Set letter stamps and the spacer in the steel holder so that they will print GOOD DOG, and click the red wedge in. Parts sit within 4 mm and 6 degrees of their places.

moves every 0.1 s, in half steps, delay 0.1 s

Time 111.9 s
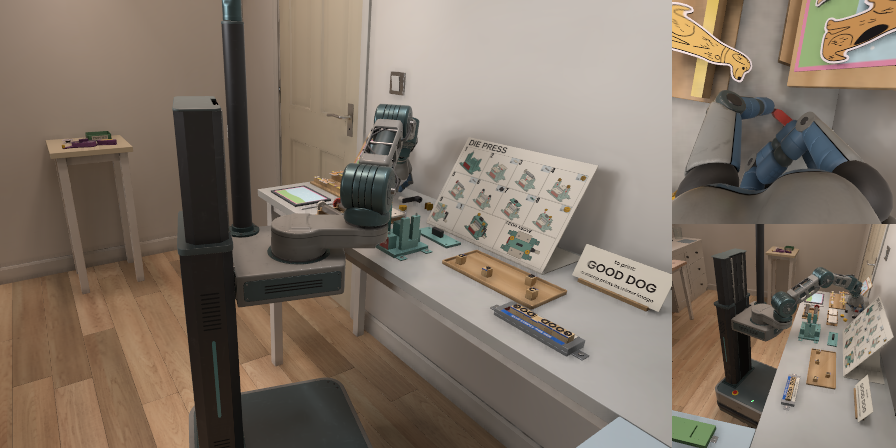C520 R556625677496584554600500507042t500469657i477500594m500530657r517500622e540548576

R499506503
hold
hold
R502500499
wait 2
Rt500509500m500492500
hold
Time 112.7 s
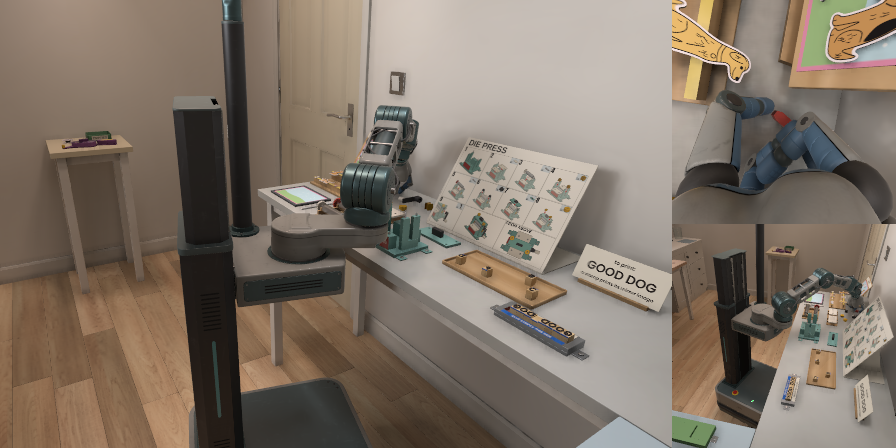C520 R556626677496584554600500507042t500469657i477500594m500530657r517500622e540549577

hold
Rm500496500r508500484
Rt500503500m500494499
Rt500504500m500492498
Rt500506500m500490497
Rt500507499m500489496
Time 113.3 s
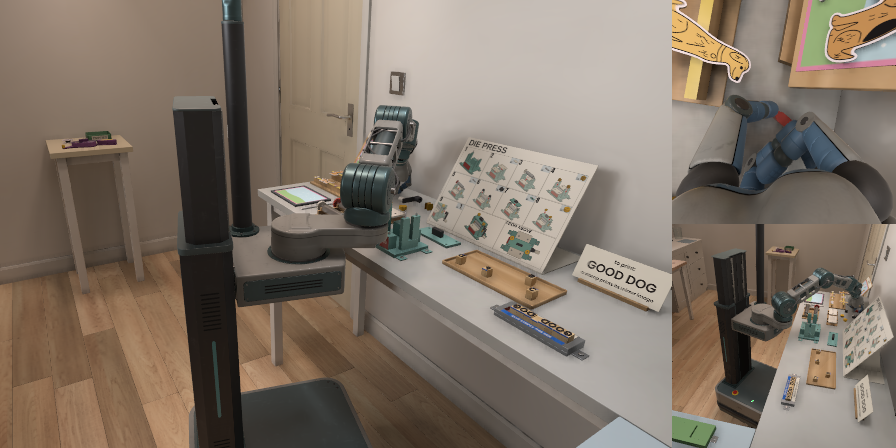C520 R556626677496584554600500507028t500477659i477500594m500524659r517500622e540549577

Rt500507497m500488494
Rt500508495m500486493
hold
hold
R500484494t500501499m500498499
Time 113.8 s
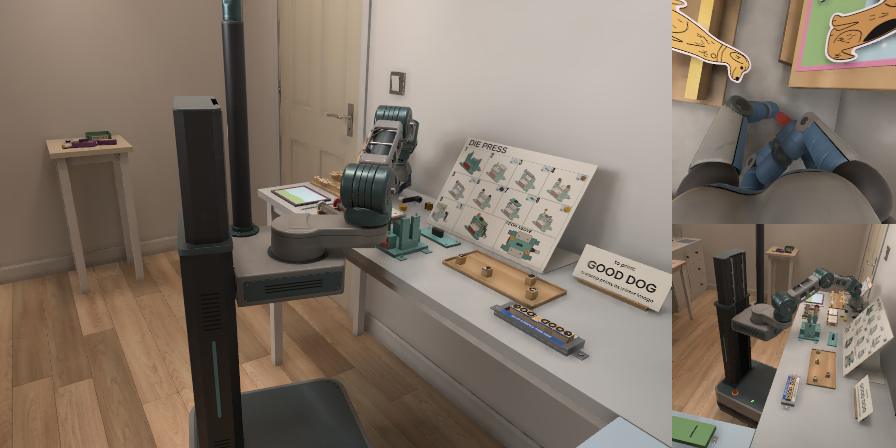C520 R556626677496584554600500507027t500477658i477500594m500523658r517500622e540549577

R499464487
R501436470t500502499m500496498
R503418452t500504499m500494498
R503412432500502500500t500505499m500492497
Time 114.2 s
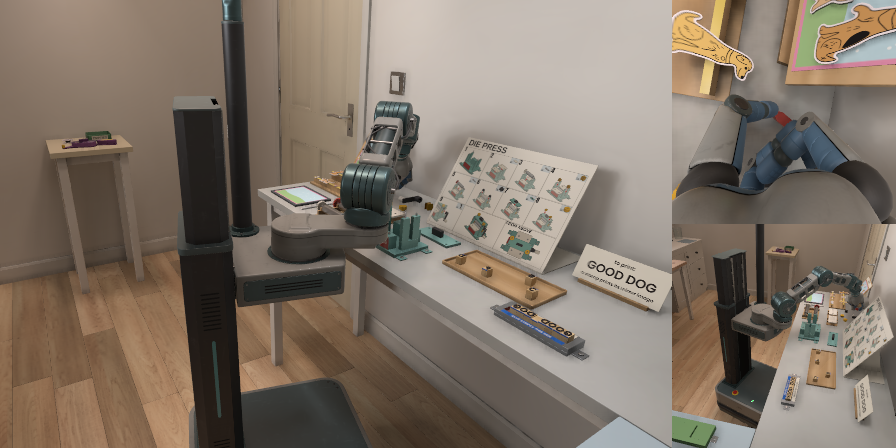C520 R556617673497584554600500507029t500476658i477500594m500524658r517500622e539541569

R502420418500504500500t500506498m500490496
R499438404500508500500
R497454394498512501500
R497464387498512501500
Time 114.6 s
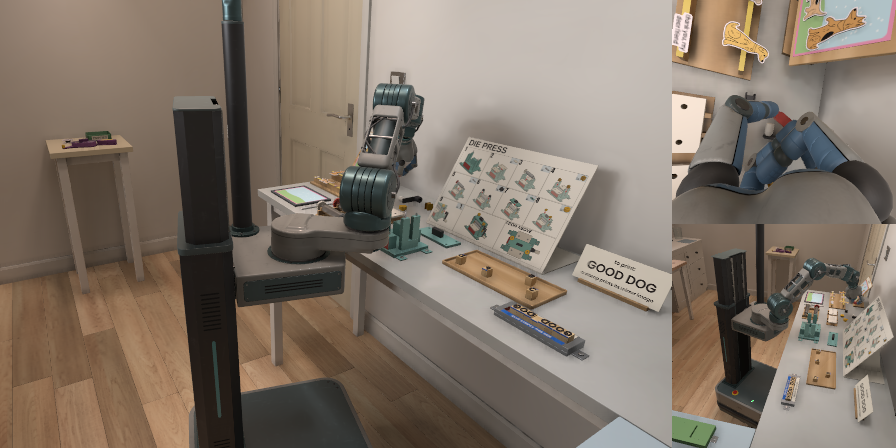C520 R556603658499584555600500503028t500477658i477500594m500524658r517500622e537532555

R499468387500514500500e470460396
R500470386498516501500e465464395
R503472387498516501500e466466402
R504474389498518501500e461468401
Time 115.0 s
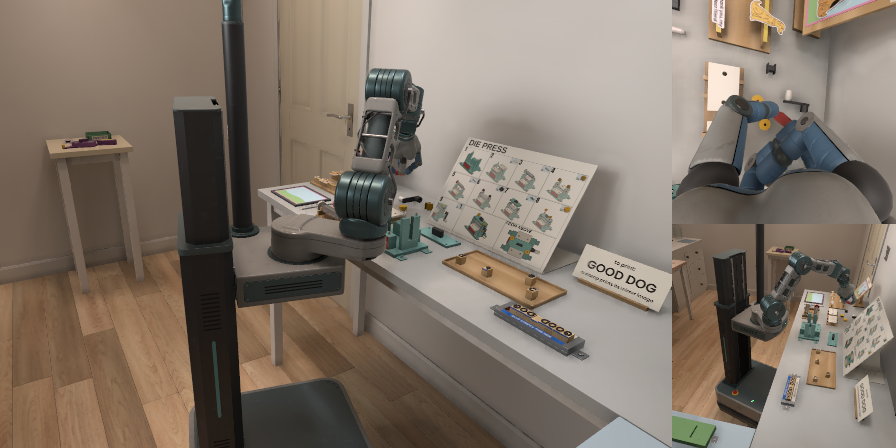C520 R556595630506584555600499491028t500477658i477500594m500524658r517500622e528520527

R507476388499520503500
R511478386499522503500
R514482387498522501500
R515484389498524501500
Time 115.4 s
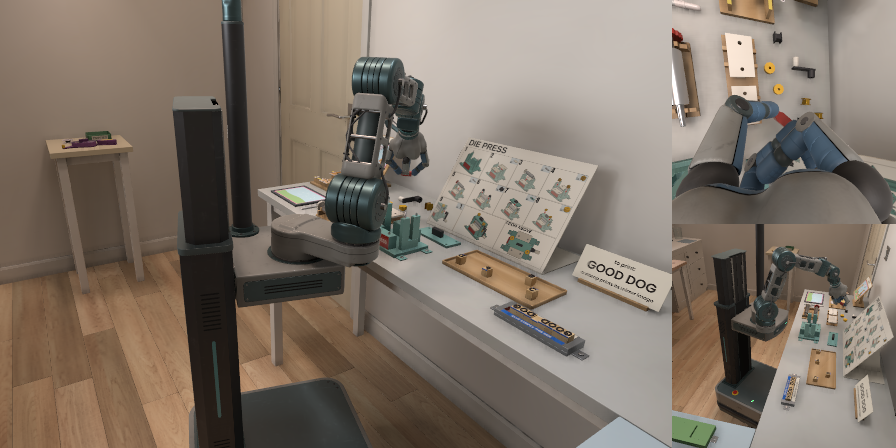C520 R558590610512583554597500478028t500477658i477500594m500524658r517500622e522516512

R519486389498526501500
R522486391498526501500
R522486391498526501500
R522488391498528501500
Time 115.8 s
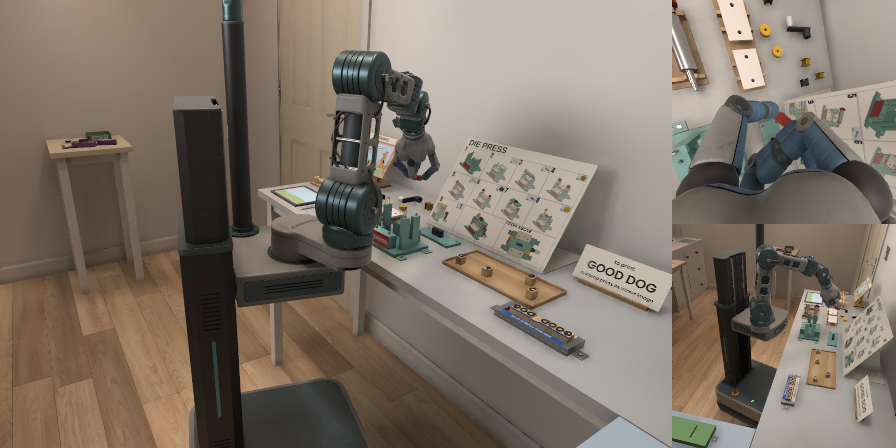C520 R563586583523584550591500458028t500477658i477500594m500524658r517500622e509513490

R520492391498528501500
R517498390498528501500
R517502390498528501500
R517508390500528500500
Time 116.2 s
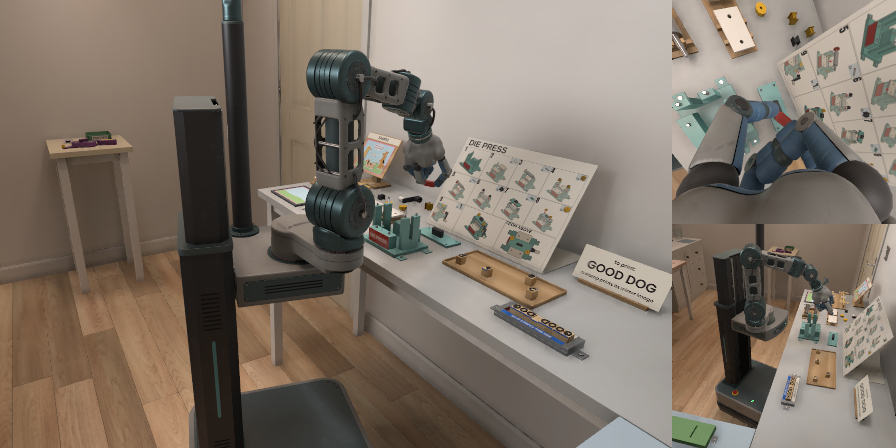C520 R567585562531584545582500443028t500477658i477500594m500524658r517500622e500513481

R513512392500528500500
R511518391498528501500e442498484
R512522392498530501500
R508528394498530501500
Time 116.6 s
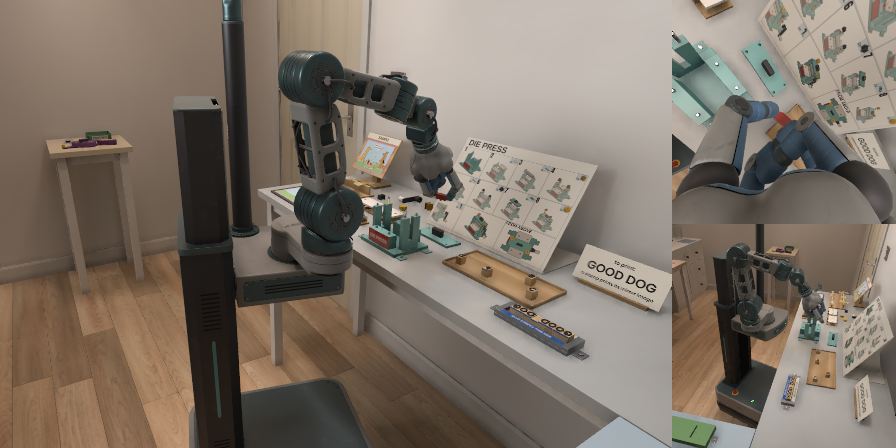C520 R570588538540584538568501427028t500477658i477500594m500524658r517500622e487514475

R509534396500528500500
R509536396500528500500
R507538396497530499500
R507538396497530499500
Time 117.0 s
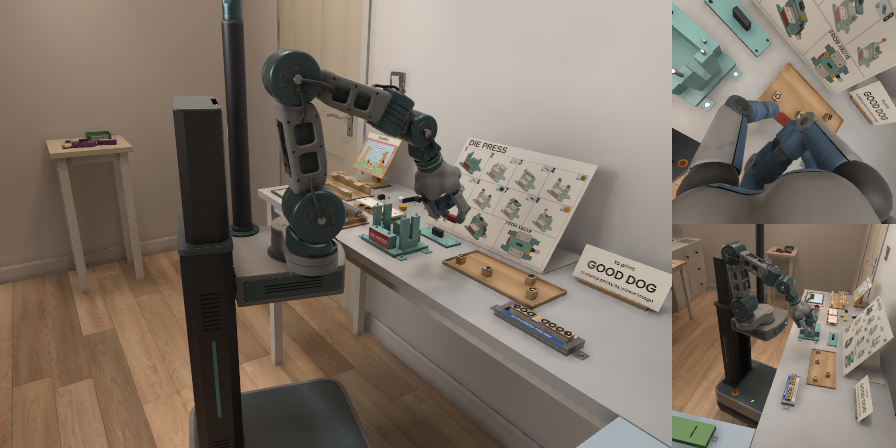C520 R572595513547584527549501413028t500477658i477500594m500524658r517500622e477513476

R505540397500528500500
R506552405500526500500
R505568421498522501500
R503588452498514501500e556502495
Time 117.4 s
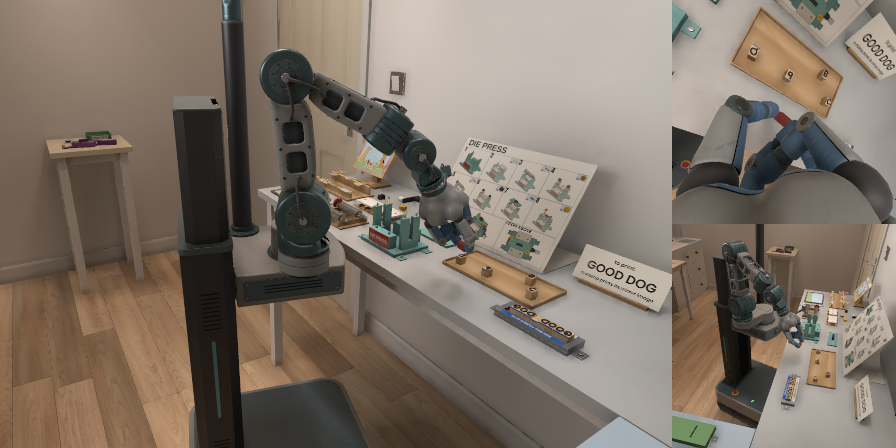C520 R574604494552584518533501405028t500477658i477500594m500524658r517500622e478513477

R500596478
R499578496
R503552503
R501530502
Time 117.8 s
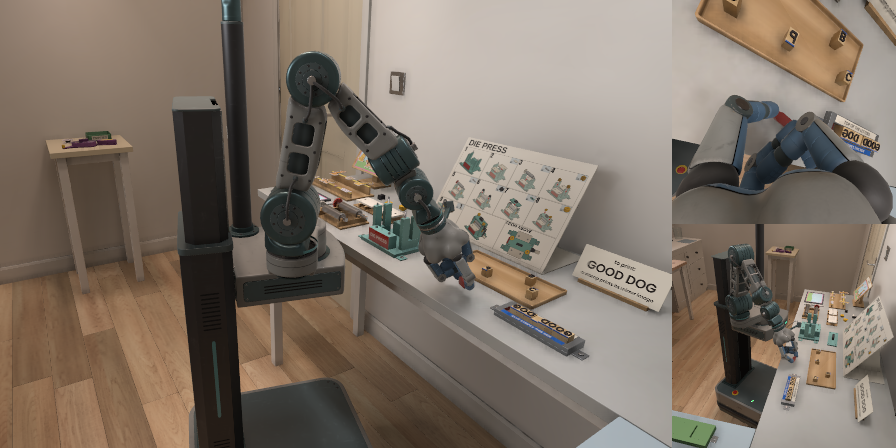C520 R574623487552584515527500404027t500477658i477500594m500524658r517500622e494514476

R498516501500502500500
hold
R499502503500500500500
hold
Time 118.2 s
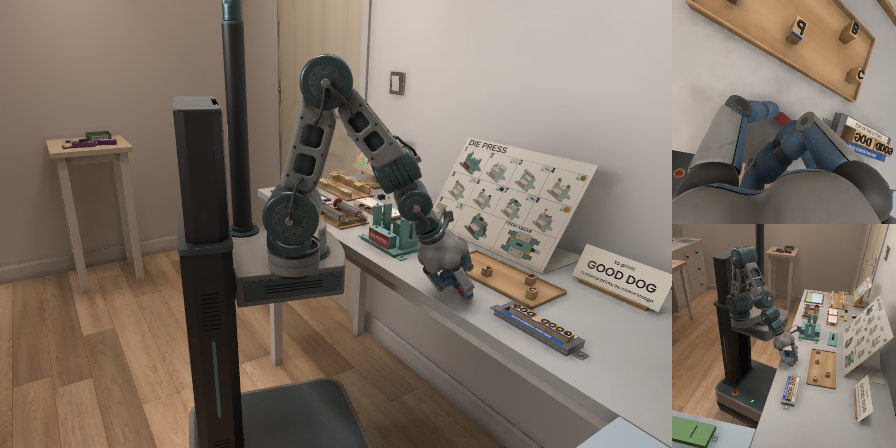C520 R574626487552584514526500403027t500477658i477500594m500524658r517500622e496515476

R500500500
Rt500489500m500510500
Rt500481499m500510499
Rt500484497m500509498
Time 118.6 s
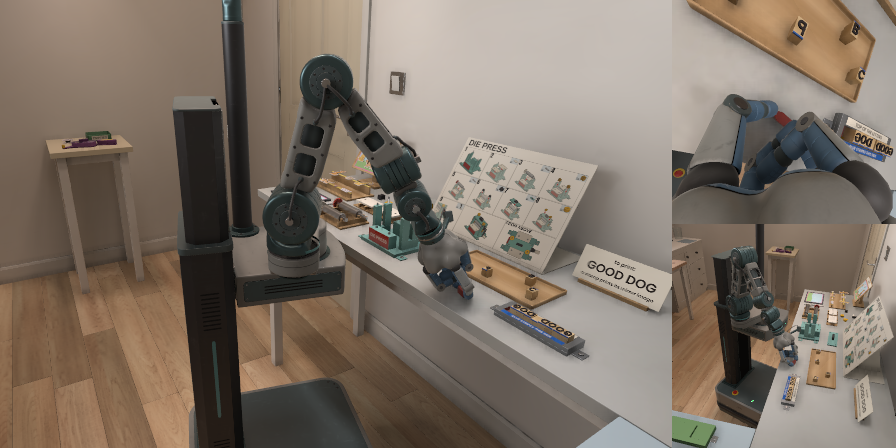C520 R574626487552584514526500403035t500473658i477500594m500526658r517500622e496515476

Rt500492499m500507499
Rt500503501m500502501
Rt500506501m500500501
Rt500506501
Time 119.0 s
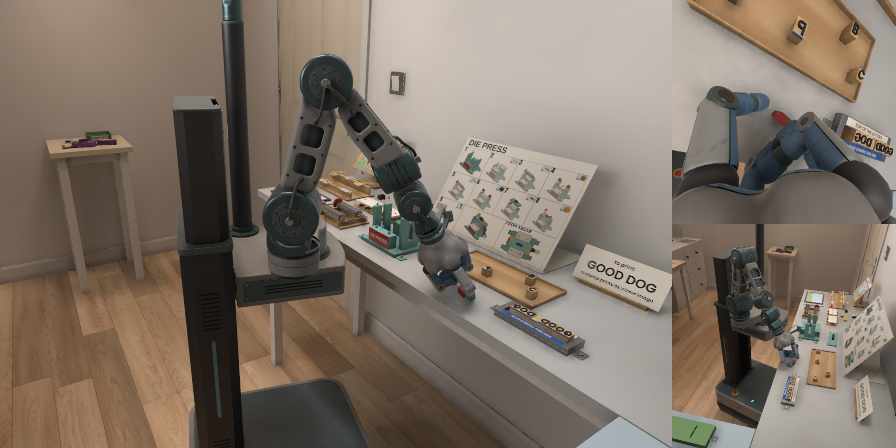C520 R574626487552584514526500403053t500462657i477500594m500534657r517500622e496515476

hold
Rm500499500
Rt500501500
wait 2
R501500497499488498500
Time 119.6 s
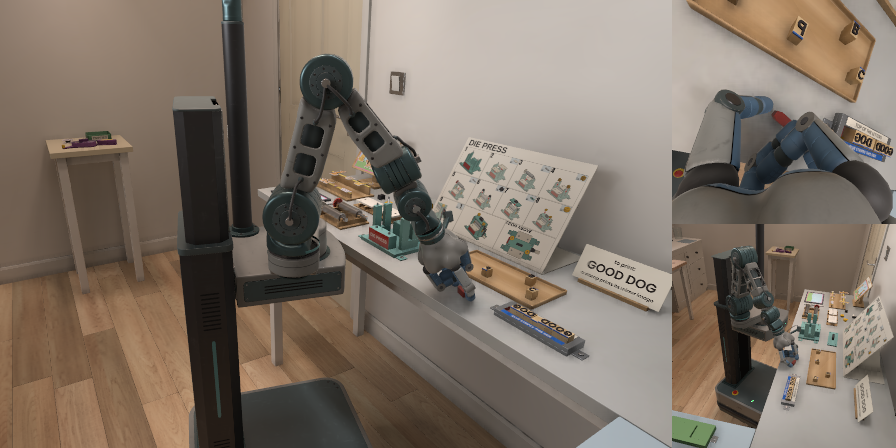C520 R574626487552584514526500403046t500467658i477500594m500533657r517500622e496515476

R502500495500474496500
R503500492502456495500
R503498490504442494500
R504498488506434493500
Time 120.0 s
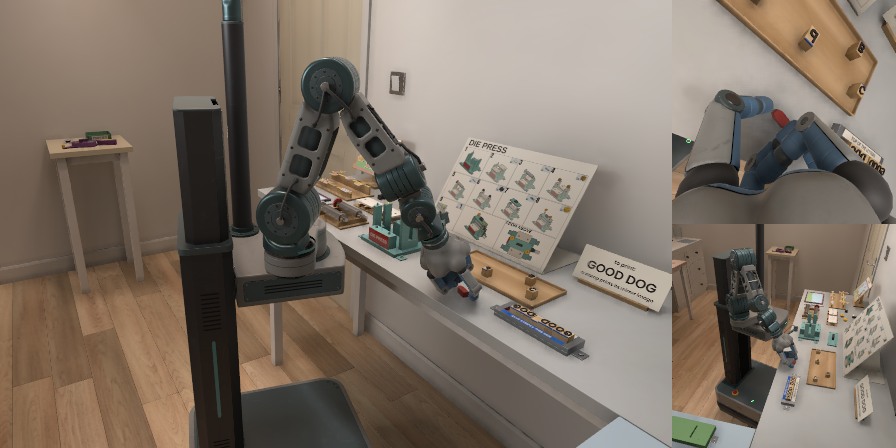C520 R575626487550582527548500412046t500467658i477500594m500533657r517500622e498516473

R506498487508432493500
R506500489508432493500e549544440
R506502489509432494500e555552442
R507502491509432496500
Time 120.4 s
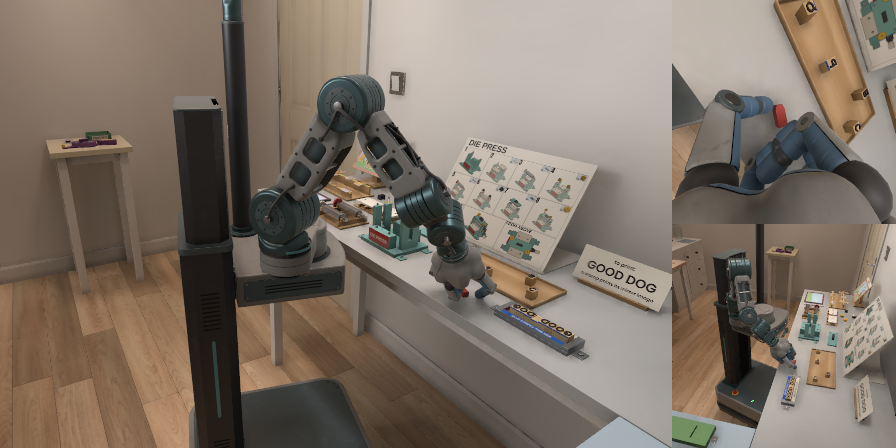C520 R575626485534578552584500446046t500467658i477500594m500533657r517500622e507523462

R510502492509434496500
R510502494510434498500
R508504493508436499500
R509506494506442500500
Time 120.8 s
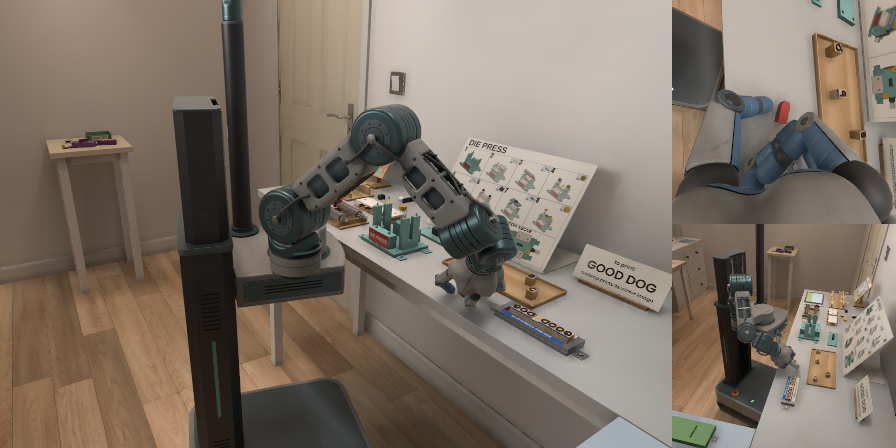C520 R576626483505574567600500492046t500467658i477500594m500533657r517500622e522534451

R506504498507454502500
R504502500505472502500
R503500501503486501500
hold
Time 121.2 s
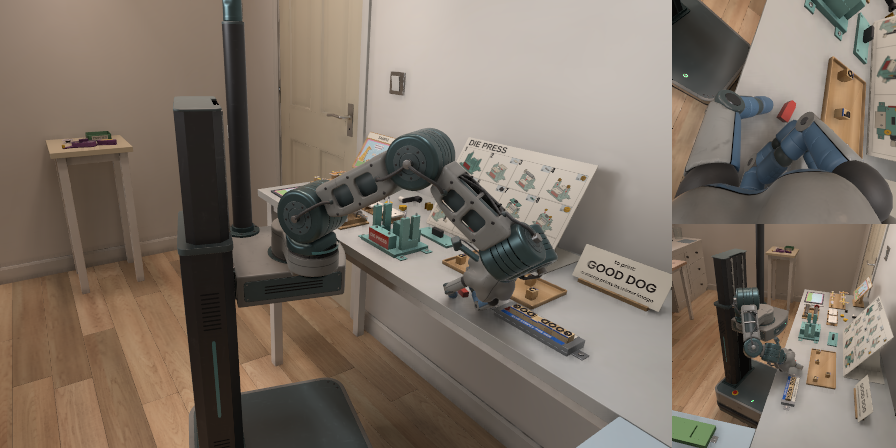C520 R577626482484571569598500522046t500467658i477500594m500533657r517500622e537544448

hold
hold
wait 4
Rt500518500m500491501
hold
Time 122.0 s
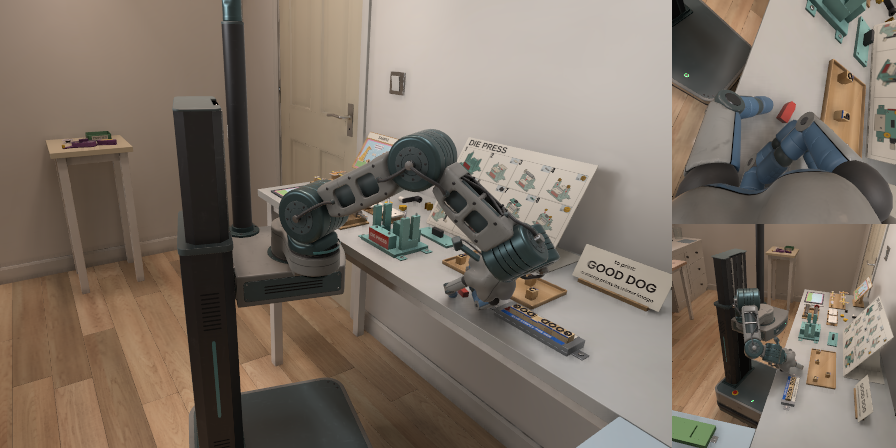C520 R577626482484571569597500522046t500467658i477500594m500533657r517500622e538544448

Rt500516499m500491501
Rt500506499m500489500
Rt500502500m500489499
hold
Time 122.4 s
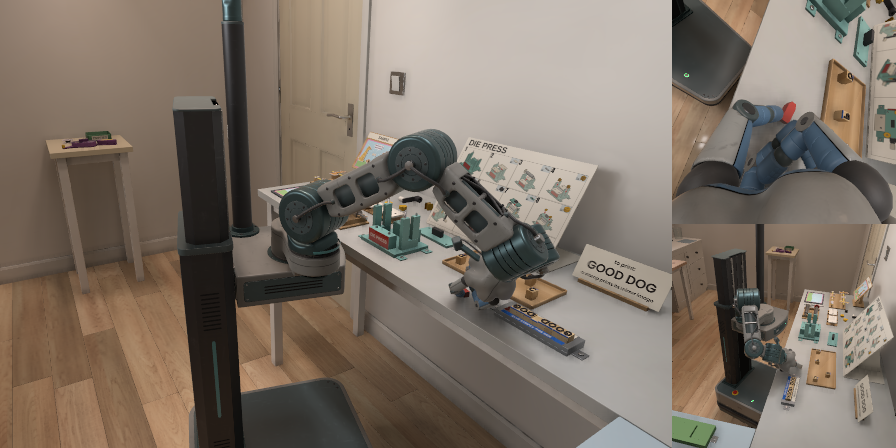C520 R577626482484571569597500522016t500486657i477500594m500520659r517500622e538544448

hold
Rt500501500m500494499
Rt500502499m500493497
Rt500503499m500491497
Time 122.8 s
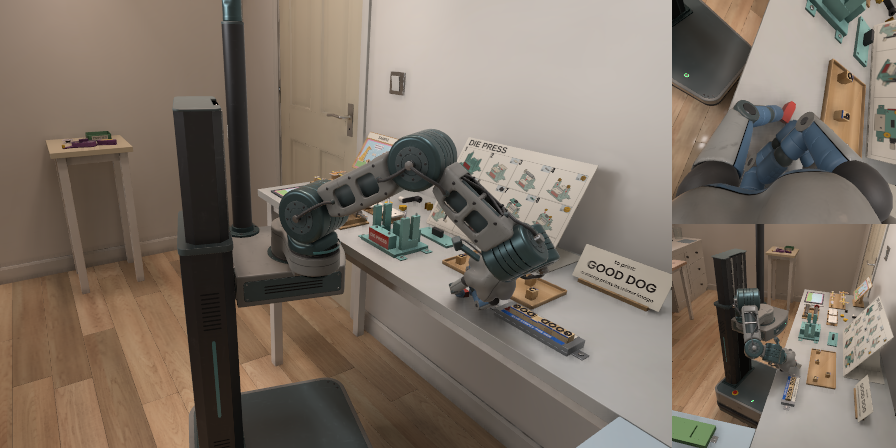C520 R577626482484571569597500522011t500485658i477500594m500516658r517500622e538544448

Rt500504498m500491495
Rt500505497m500490495
R500498500498500501500t500507497
R501486502493502498500
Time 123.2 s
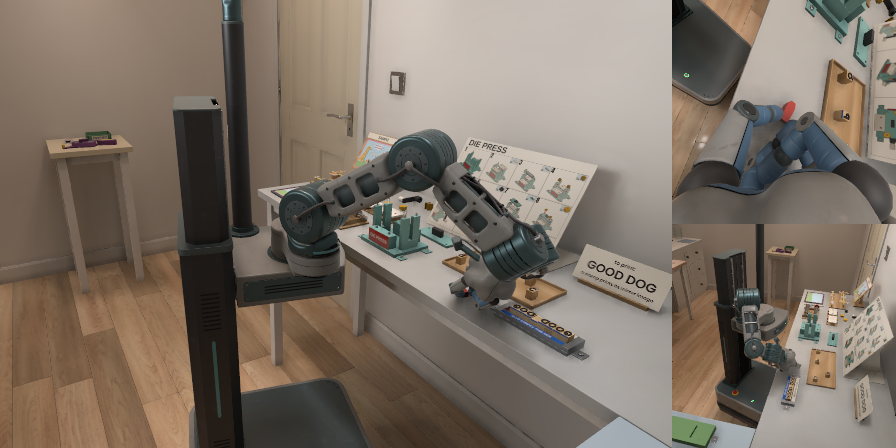C520 R577626482484571569597500522010t500485658i477500594m500514658r517500622e538544448

R500474504484504498500
R497470510466512494500
R499474513447518491500
R497480519432522490500
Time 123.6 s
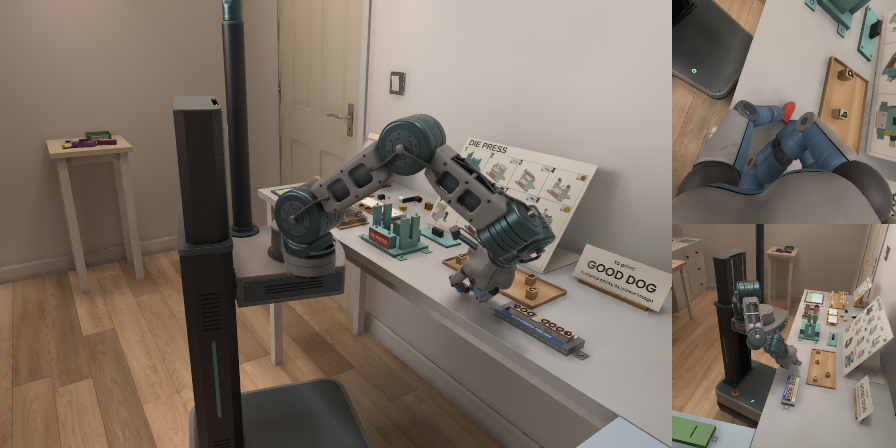C520 R577623483488579560598501518009t500486658i477500594m500514658r517500622e531536454

R499490520422526494500
R499496520418526498500
R499496520415526501500e490478605
R502496521412528506500e539504609
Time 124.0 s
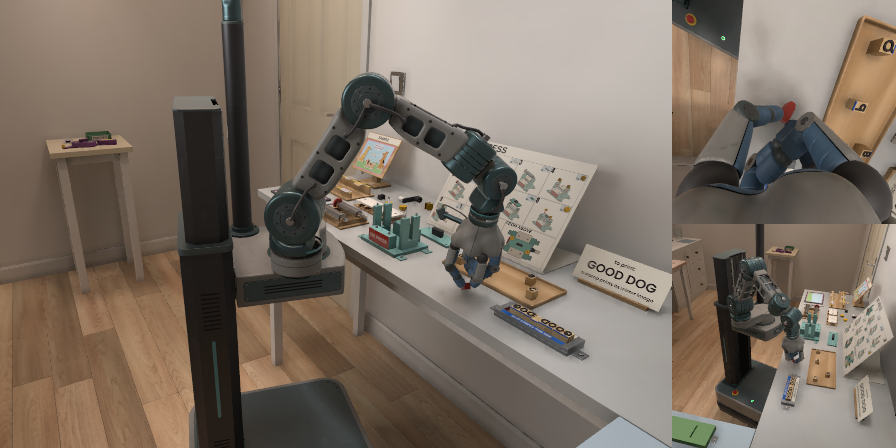C520 R577621486499599512600501500009t500486658i477500594m500514658r517500622e515522476

R502498523411528509500
R505502524417526513500
R504504522424524515500
R502508516443518514500
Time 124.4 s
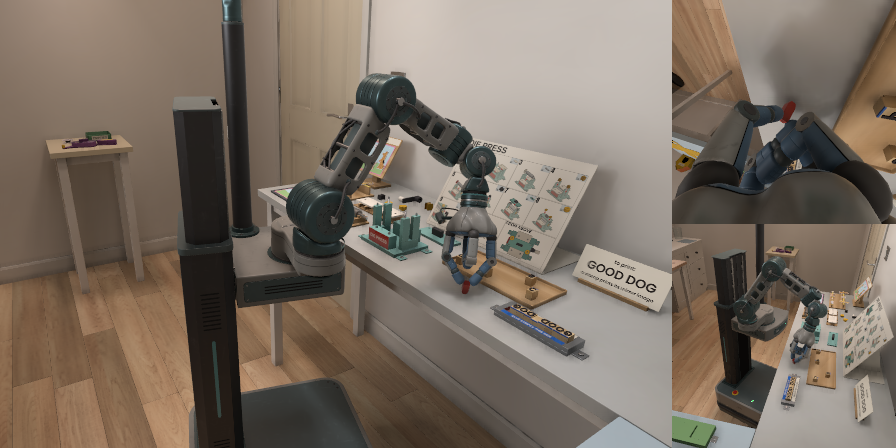C520 R577620488490589455598501480009t500486658i477500594m500514658r517500622e528525500

R501514513463510510500
R500516504481504505500
R499516503
hold
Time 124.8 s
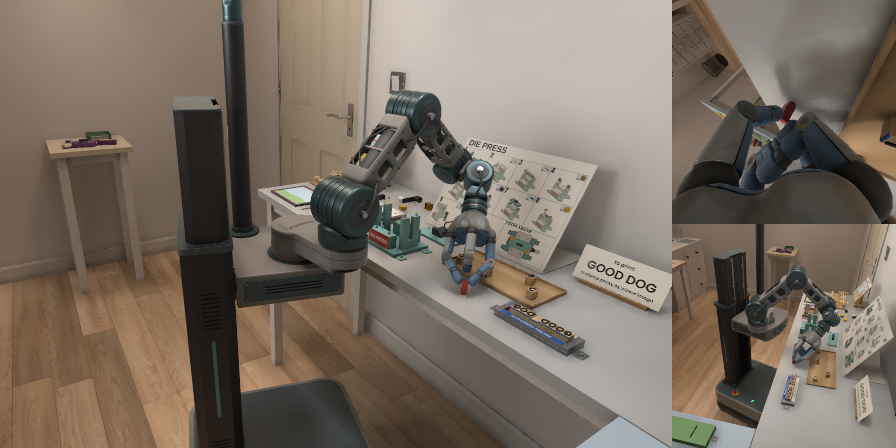C520 R577622489479571432596500471009t500486658i477500594m500514658r517500622e544535518

R500506500t500501500m500500499
Rt500502499
hold
Rt500503498m500497499
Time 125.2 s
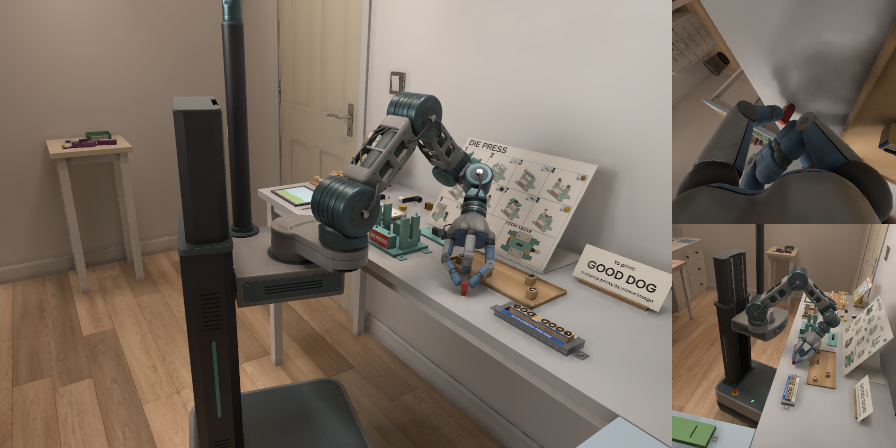C520 R577623489479570432596500471011t500485658i477500594m500515658r517500622e544535518

Rt500504497m500495498
Rt500485498m500509499
Rt500487496
Rt500487496m500509499
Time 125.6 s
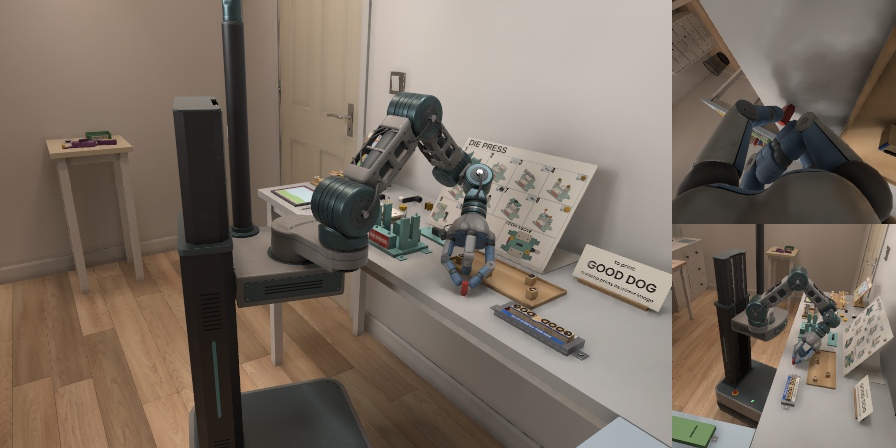C520 R577623489479571432596500471013t500484656i477500594m500516657r517500622e544535518

Rt500493501m500507501
Rt500499504m500504501
Rm500502501
Rt500503501
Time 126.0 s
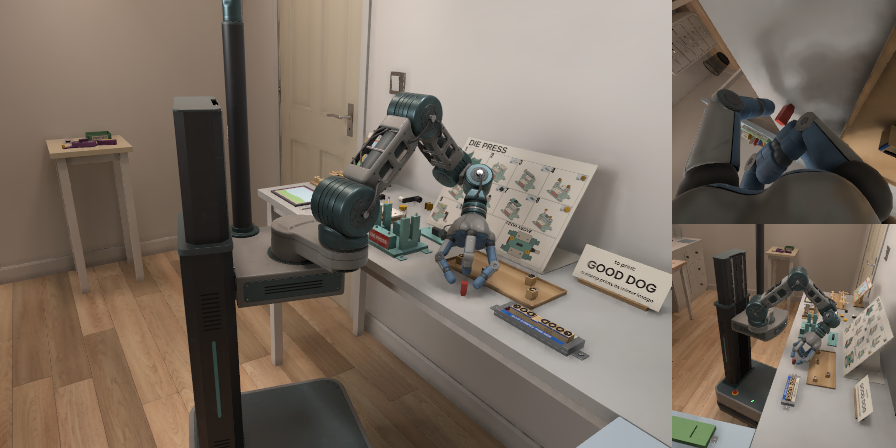C520 R577623489479571432596500471037t500470656i477500594m500526657r517500622e544535518

Rt500502500
hold
hold
R500500500506490498500
R497500499512478497500
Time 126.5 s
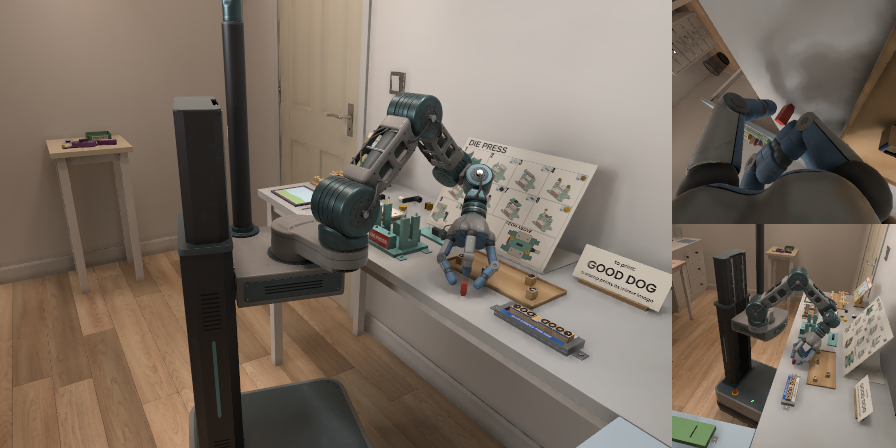C520 R577623489479571432596500471034t500473657i477500594m500527658r517500622e544535518

R493496494520458496500
R495496493529442497500
R493496494535430501500
R493496494537426507500
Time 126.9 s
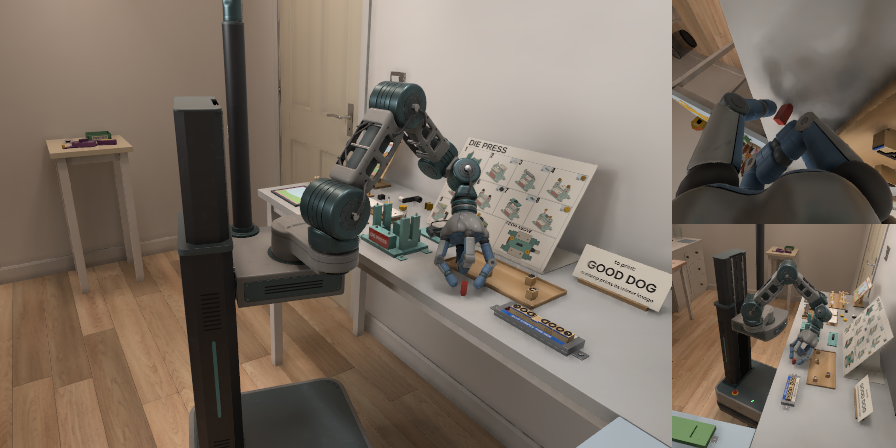C520 R576623489499580439600500499034t500473657i477500594m500527658r517500622e531527508

R494496491537424511500
R496496491536424516500
R498496490534424521500
R500498489531426524500
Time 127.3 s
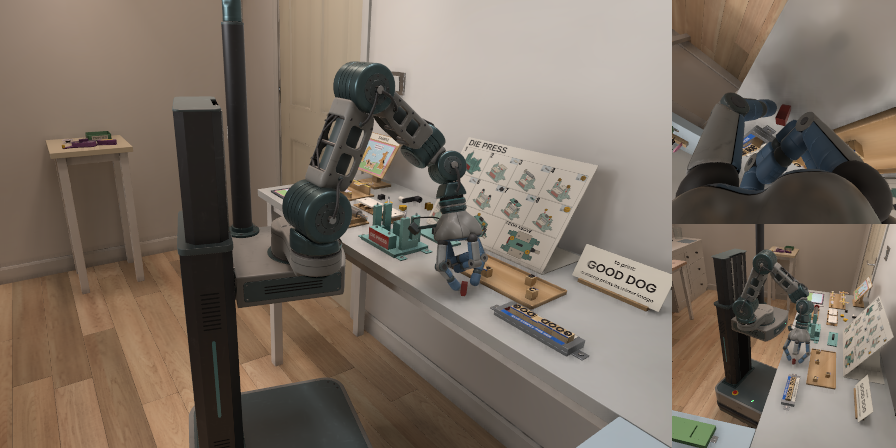C520 R576623488518593468585501553034t500473657i477500594m500527658r517500622e512518491

R503498490525426527500
R503498490522430528500
R502498493514444525500
R502500495509460518500e525516488
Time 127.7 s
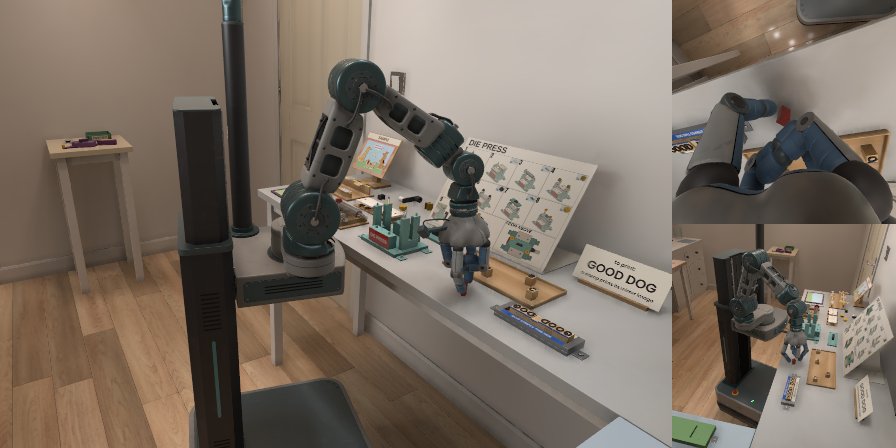C520 R575622487510599495545500589034t500473657i477500594m500527658r517500622e510517482

R501500497504476511500
R499500498502488506500
hold
hold
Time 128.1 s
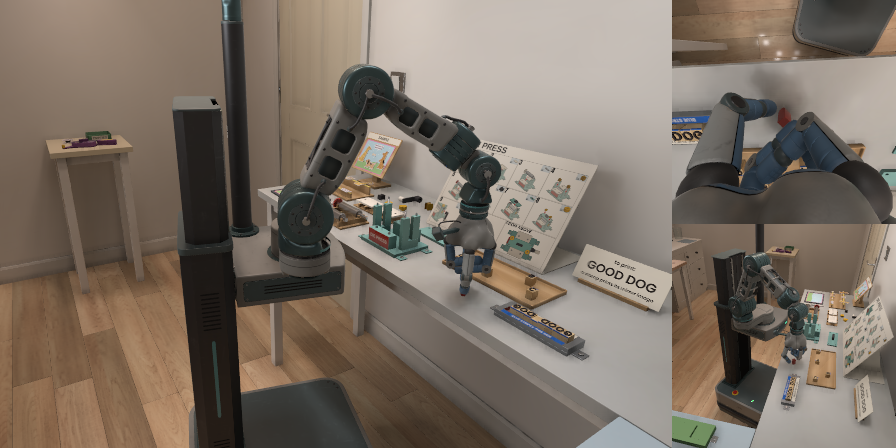C520 R575622487500600500525500597034t500473657i477500594m500527658r517500622e514519480

R500500500500500500500
R500500500
Rt500511501m500489500
Rt500513501m500490501
Rt500511500m500490500
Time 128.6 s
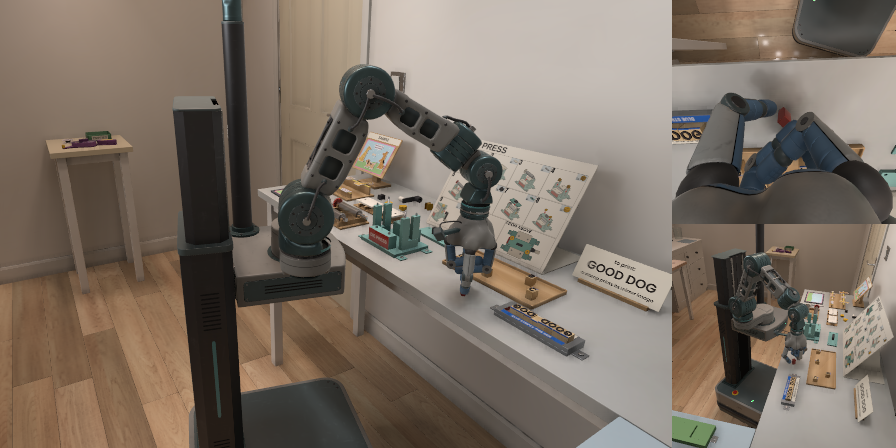C520 R575622487500600500525500597031t500475658i477500594m500525658r517500622e514519480

Rm500494499
Rm500496499
Rt500501499m500495499
Rt500502499m500493498
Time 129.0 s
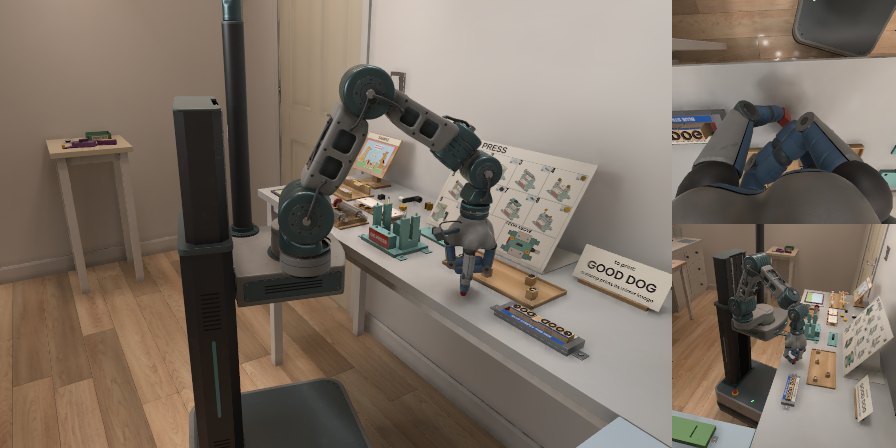C520 R575622487500600500525500597012t500485658i477500594m500516658r517500622e514519480

Rt500503498m500491497
Rt500504498m500490496
Rt500505497m500490495
Rt500507496
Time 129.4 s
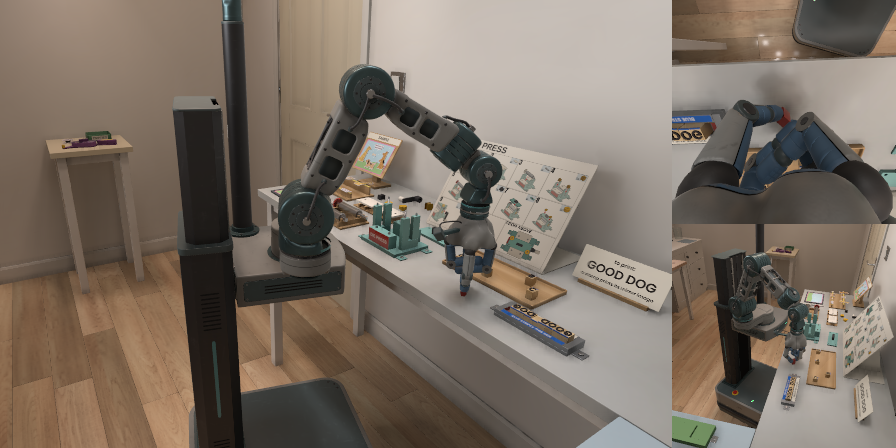C520 R575622487500600500525500597010t500485658i477500594m500514658r517500622e514519480

hold
hold
R500484500
R500468500
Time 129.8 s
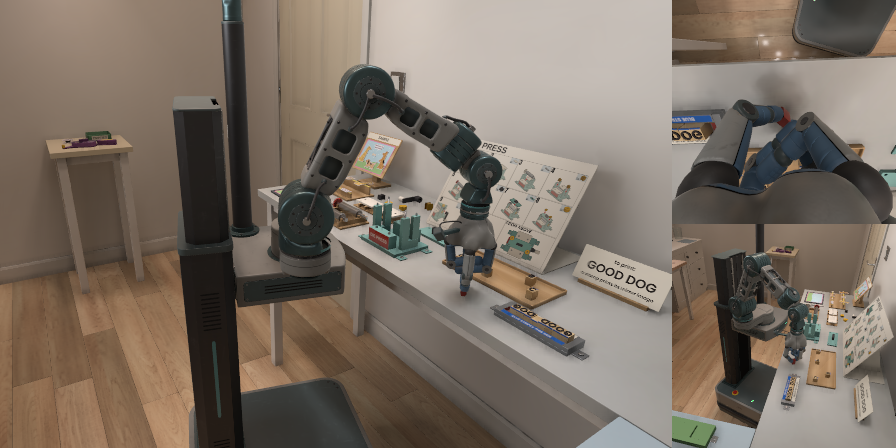C520 R575622487500600500525500597009t500486657i477500594m500514658r517500622e514519480

R501444497500502500500
R506430493498506501500
R517440483499518503500
R531462469501534502500
